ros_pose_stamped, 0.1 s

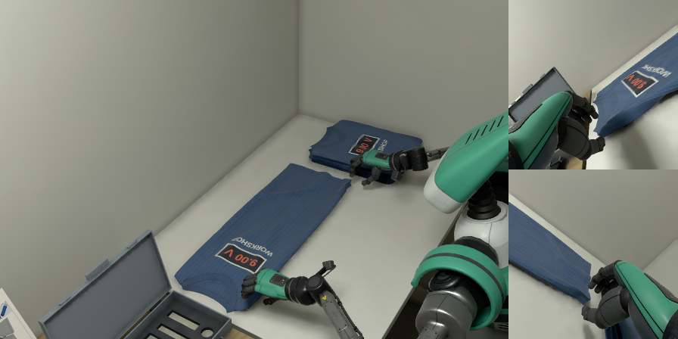R 560 -308 57, 46 2 -89, 89 -1 46, 32, tips 15 24 125, 21 70 126, 4 70 125, -13 71 122, -28 73 110. L 562 306 62, 47 0 -88, -88 0 -47, 33, tips 15 -23 124, 21 -71 125, 4 -71 125, -13 -72 122, -28 -74 109. Base. Camera -79 1255 1255, 46 -68 -57, -84 -54 -4
right_pose: {position: {x: 0.5601, y: -0.3079, z: 0.0572}, orientation: {x: 0.688, y: 0.685, z: 0.174, w: 0.162}}
right_gripper: {position: 0.0316}
right_thumb: {thumb_x: 0.0146, thumb_y: 0.0236, thumb_z: 0.1246}
right_index: {index_x: 0.0208, index_y: 0.0702, index_z: 0.1256}
right_middle: {middle_x: 0.0036, middle_y: 0.0702, middle_z: 0.1253}
right_ring: {ring_x: -0.0125, ring_y: 0.0709, ring_z: 0.1218}
right_little: {little_x: -0.0277, little_y: 0.0731, little_z: 0.1096}
left_pose: {position: {x: 0.5617, y: 0.3065, z: 0.0620}, orientation: {x: -0.687, y: 0.685, z: -0.171, w: 0.172}}
left_gripper: {position: 0.0333}
left_thumb: {thumb_x: 0.0149, thumb_y: -0.0228, thumb_z: 0.1244}
left_index: {index_x: 0.0214, index_y: -0.0711, index_z: 0.1254}
left_middle: {middle_x: 0.0039, middle_y: -0.0711, middle_z: 0.1253}
left_ring: {ring_x: -0.0127, ring_y: -0.0718, ring_z: 0.1219}
left_little: {little_x: -0.0277, little_y: -0.0737, little_z: 0.1094}
base: {forward: 0.0000, left: 0.0000, turn_left: 0.000}

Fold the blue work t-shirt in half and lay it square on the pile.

right_pose: {position: {x: 0.5561, y: -0.3079, z: 0.0734}, orientation: {x: 0.688, y: 0.686, z: 0.174, w: 0.161}}
right_gripper: {position: 0.0408}
right_thumb: {thumb_x: 0.0147, thumb_y: 0.0190, thumb_z: 0.1245}
right_index: {index_x: 0.0208, index_y: 0.0747, index_z: 0.1256}
right_middle: {middle_x: 0.0037, middle_y: 0.0749, middle_z: 0.1254}
right_ring: {ring_x: -0.0125, ring_y: 0.0754, ring_z: 0.1218}
right_little: {little_x: -0.0277, little_y: 0.0773, little_z: 0.1096}
left_pose: {position: {x: 0.5574, y: 0.3060, z: 0.0784}, orientation: {x: -0.687, y: 0.685, z: -0.171, w: 0.172}}
left_gripper: {position: 0.0411}
left_thumb: {thumb_x: 0.0150, thumb_y: -0.0183, thumb_z: 0.1244}
left_index: {index_x: 0.0214, index_y: -0.0746, index_z: 0.1253}
left_middle: {middle_x: 0.0039, middle_y: -0.0754, middle_z: 0.1253}
left_ring: {ring_x: -0.0126, ring_y: -0.0761, ring_z: 0.1219}
left_little: {little_x: -0.0277, little_y: -0.0780, little_z: 0.1094}
base: {forward: 0.0001, left: 0.0000, turn_left: 0.000}
